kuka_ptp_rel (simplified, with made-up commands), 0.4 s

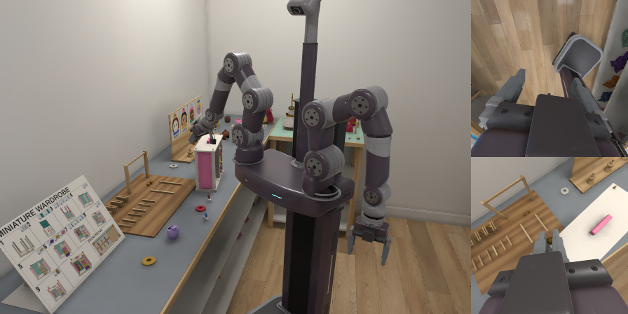R joints 87 -19 49 124 -7 -19 2, 85 -552 273, 7 -70 -71, -99 -14 3, 14. L joints 95 -10 64 119 0 7 -76, 43 375 123, 0 -1 -100, 33 -94 1, 94. Torso joints 768. Base. Camera 989 863 867, -59 -71 -38, -77 64 -1

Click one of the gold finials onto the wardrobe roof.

R: PTP_REL {A1 2.98, A2 0.26, A3 -0.22, A4 1.98, A5 -7.98, A6 -3.00, A7 6.33}
R: GRIP(0.0)
L: PTP_REL {A1 0.02, A2 0.04, A3 -0.01, A4 -0.03, A5 0.03, A6 0.01, A7 -0.05}
